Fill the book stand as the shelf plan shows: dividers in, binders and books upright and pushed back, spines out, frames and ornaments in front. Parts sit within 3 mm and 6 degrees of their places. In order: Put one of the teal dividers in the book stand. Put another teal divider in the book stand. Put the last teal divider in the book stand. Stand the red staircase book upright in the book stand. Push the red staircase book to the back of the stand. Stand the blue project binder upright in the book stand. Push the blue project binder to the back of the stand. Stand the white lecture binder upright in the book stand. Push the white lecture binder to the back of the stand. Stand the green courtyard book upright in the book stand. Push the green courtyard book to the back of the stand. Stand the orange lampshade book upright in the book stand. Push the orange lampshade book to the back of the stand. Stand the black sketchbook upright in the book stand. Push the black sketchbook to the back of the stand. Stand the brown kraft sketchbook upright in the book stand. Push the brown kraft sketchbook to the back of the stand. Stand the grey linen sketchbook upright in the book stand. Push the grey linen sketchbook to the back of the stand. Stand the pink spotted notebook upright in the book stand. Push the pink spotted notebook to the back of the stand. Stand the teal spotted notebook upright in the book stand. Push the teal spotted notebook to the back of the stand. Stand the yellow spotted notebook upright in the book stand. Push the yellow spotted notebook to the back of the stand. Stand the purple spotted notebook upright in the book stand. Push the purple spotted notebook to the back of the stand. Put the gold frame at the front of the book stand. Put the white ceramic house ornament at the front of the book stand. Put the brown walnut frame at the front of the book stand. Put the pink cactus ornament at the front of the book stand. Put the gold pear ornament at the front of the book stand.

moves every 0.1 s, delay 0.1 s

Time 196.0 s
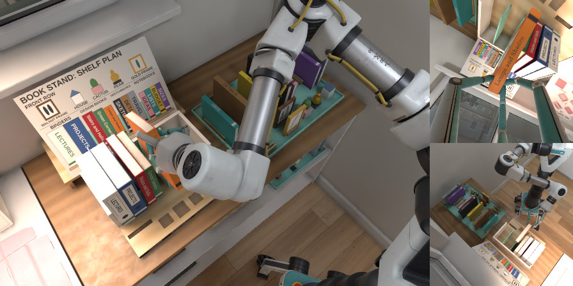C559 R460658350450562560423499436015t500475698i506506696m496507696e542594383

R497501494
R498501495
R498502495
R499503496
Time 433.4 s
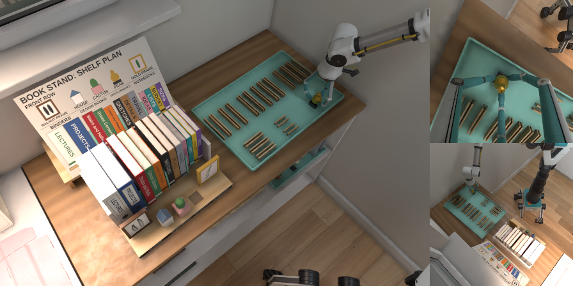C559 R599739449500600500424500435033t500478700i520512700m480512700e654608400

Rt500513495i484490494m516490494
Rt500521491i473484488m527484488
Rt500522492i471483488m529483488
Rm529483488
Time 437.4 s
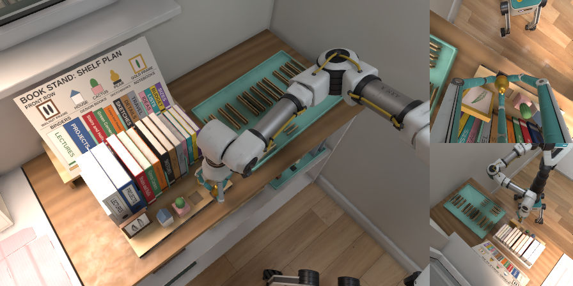C559 R498726347501600499424500435029t500480698i519510698m481512699e579648395

R460512503501501501500i471485487m529483487
R475514503
R486513502
R493510501
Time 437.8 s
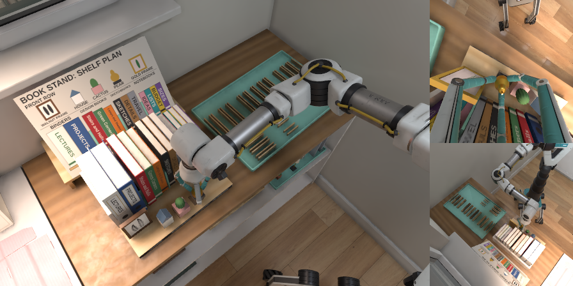C559 R485731348501600500423500436029t500480698i518511698m481511699e567650388

R497507500500500501500
hold
hold
R501499499
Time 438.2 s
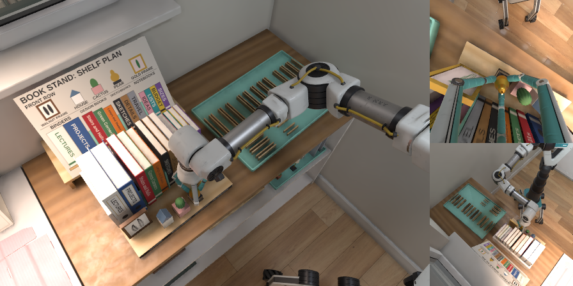C559 R483734348500600500423500436029t500480698i518511698m481511699e566652387

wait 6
Rt500518494
hold
hold
hold
hold
R502499499
R502499499500500501500
R503500499
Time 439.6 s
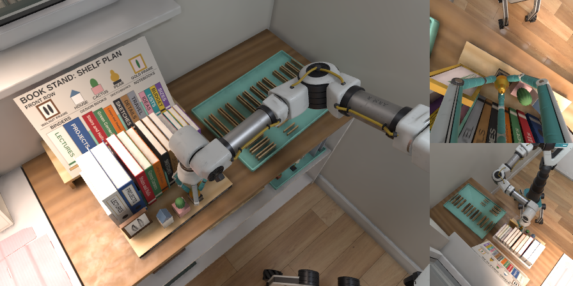C559 R483734348500600500423500436029t500480698i518511698m481511699e567652387

R503500499500501502500
R502501499
R502502499
R501503498
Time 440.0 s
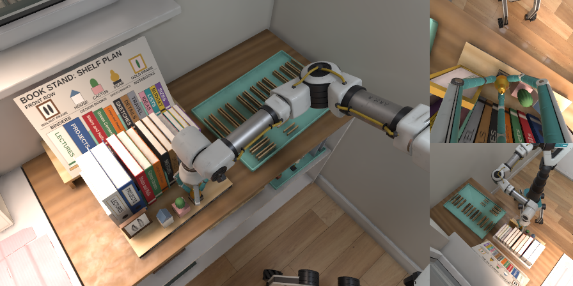C559 R484735348498600500422498437029t500480698i518511698m481511699e568652388

R501503498
R501503498
R501503499
R501503499t500518495i471485487m530483486
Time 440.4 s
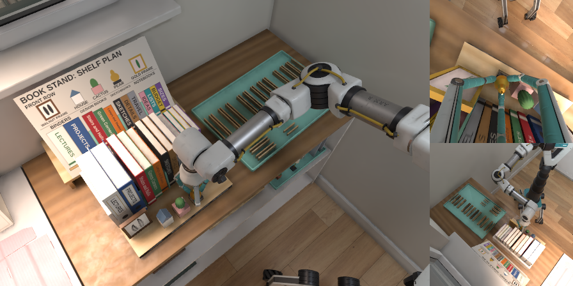C559 R484736348498600499422498437029t500480698i518511698m481511699e568653387

hold
hold
hold
hold
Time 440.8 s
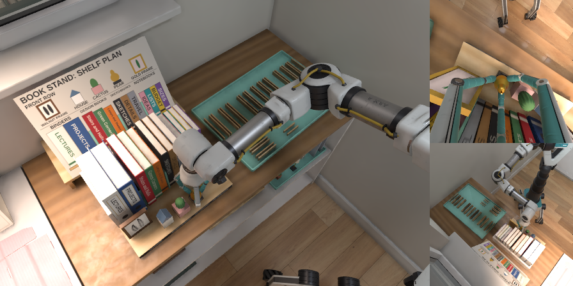C559 R484737348498600500422498437029t500479698i518510698m481511698e568653387

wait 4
Rt500491500i509505500m491505500
Ri508505500m492505500
Ri508505500m492505500
Rt500493500i507504500m493504500
Rt500497501i502501501m498501501
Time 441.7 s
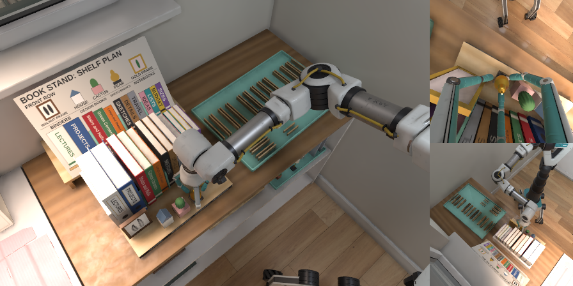C559 R484737348498600500422498437046t500471698i525515698m474515698e568653387

Rt500500501m501500501
hold
hold
hold
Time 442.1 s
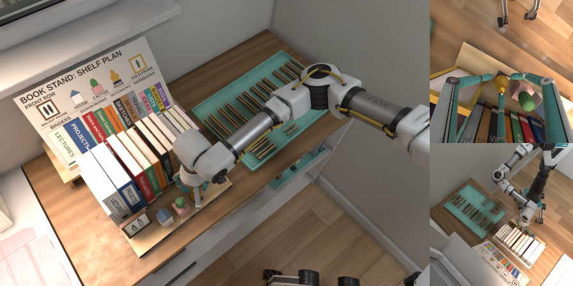C559 R484737348498600500422498437050t500469699i527516699m473516699e568653387

R501492499
R501484499
R500471499
R500459498
R499447496
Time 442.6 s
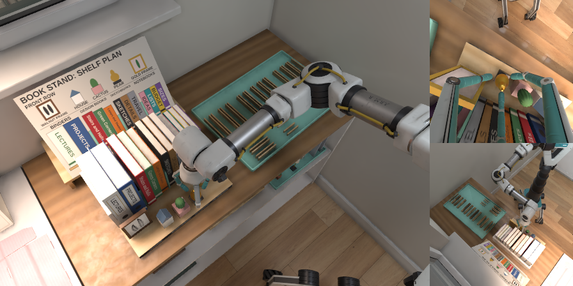C559 R484733348498600500422498437050t500469699i527516699m473516699e568652388

R498439494e494476504
R498436488e491474502
R501437482
R509446470
